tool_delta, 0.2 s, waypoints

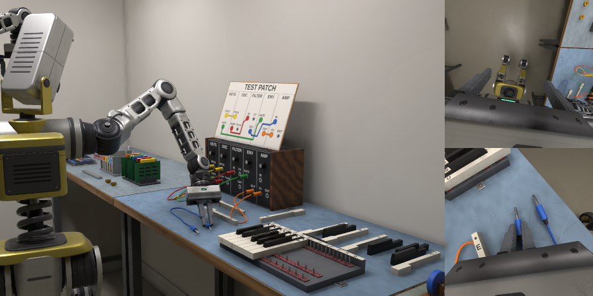R -48 480 1507, 16 76 -62, -97 0 -25, 13. L -675 32 1682, 0 100 0, 92 0 39, 110. Base. Camera 495, 0 16 99, 100 0 0

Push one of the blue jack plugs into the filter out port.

R501500499500500500487 L500500500 B500500500
